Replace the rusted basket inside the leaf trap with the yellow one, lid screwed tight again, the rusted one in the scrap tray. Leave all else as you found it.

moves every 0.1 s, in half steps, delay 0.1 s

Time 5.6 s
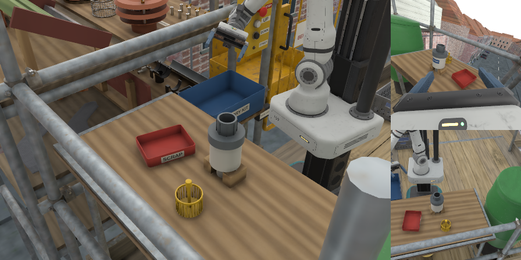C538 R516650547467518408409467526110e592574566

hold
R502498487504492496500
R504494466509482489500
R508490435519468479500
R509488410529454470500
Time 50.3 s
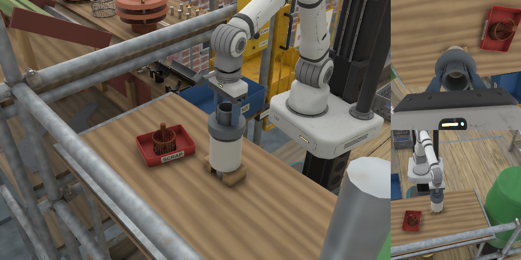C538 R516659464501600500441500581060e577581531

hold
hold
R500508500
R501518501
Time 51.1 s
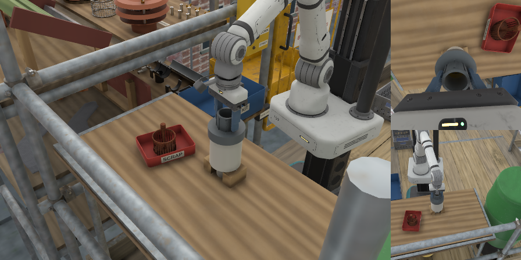C538 R516665464500600500441500581060e576581530

R500512500
hold
hold
R500504500501522501500
R500504500501550501500
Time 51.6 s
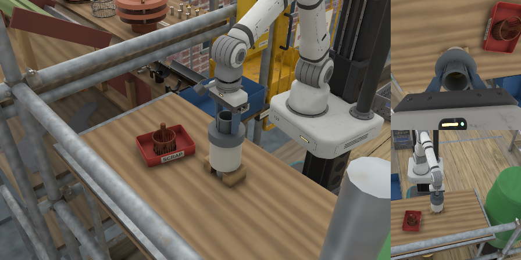C538 R516666464500600500441500581060e576582530

R500504500501580501500
R500504500503600503500
R499504501503612503500
R499504501503616503500
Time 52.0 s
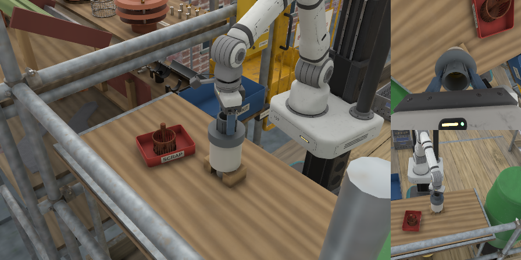C538 R516666464501600499489501599060e576582530

R499504501506616503500
R499504501506616503500
R499504501506616503500
R500504503506616500500
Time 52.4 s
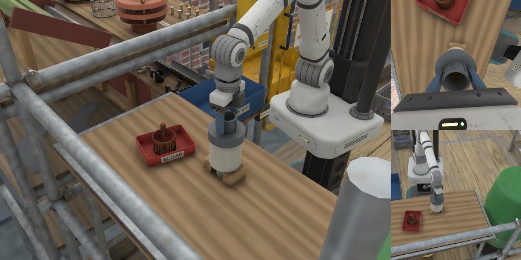C538 R516666463500600498566501575060e576581530

R501504501506616500500
R501504501506616500500
R501504501504616499500
R500504500504616499500
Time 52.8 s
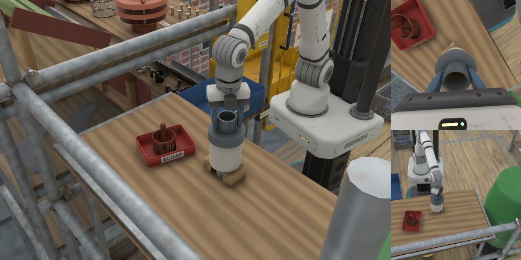C538 R516667464499600499600501502060e576581530

R500504500504616499500
R500504500503616500500
R500504500503618500500
R500504500503618500500
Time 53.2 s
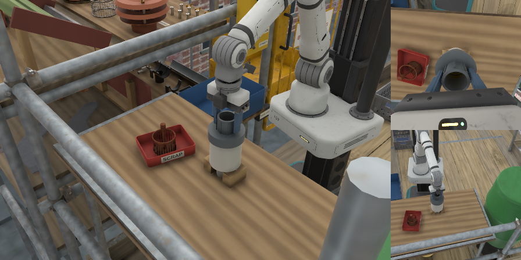C538 R516667464500600499568499427060e576581530

R499504501503616500500
R499504501504616502500
R499504501506616500500
R499504501506616500500
